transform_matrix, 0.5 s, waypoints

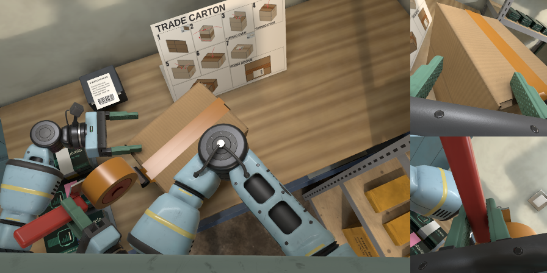R 355 151 348, 93 36 0, 21 -53 82, 22. L 522 -10 212, -22 -95 -22, -97 18 19, 93. Base. Camera 181 -77 967, 32 -12 -94, -38 -93 -1
right matrix: -0.299 0.208 0.931 0.355 0.763 -0.534 0.364 0.151 0.573 0.819 0.001 0.348; gripper: 0.022
left matrix: 0.136 -0.966 -0.221 0.522 -0.255 0.182 -0.950 -0.010 0.957 0.185 -0.222 0.212; gripper: 0.093
base: 0.000 0.000 0.000

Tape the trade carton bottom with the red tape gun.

right matrix: -0.319 0.187 0.929 0.362 0.797 -0.478 0.370 0.139 0.514 0.858 0.004 0.328; gripper: 0.000
left matrix: 0.099 -0.973 -0.209 0.522 -0.287 0.173 -0.942 -0.010 0.953 0.153 -0.262 0.198; gripper: 0.092
